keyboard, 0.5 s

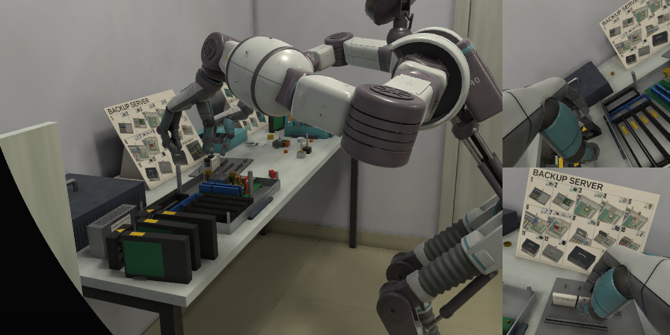R -137 468 1777, -19 94 -30, -88 -3 47, 9, tips 21 37 154, 23 79 155, 8 55 93. L -160 309 1228, -1 100 0, 92 1 -39, 63, tips 22 -17 153, 30 -99 154, 6 -100 154. Base. Camera 1325, -1 29 96, 100 4 0

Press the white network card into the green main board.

R> f11
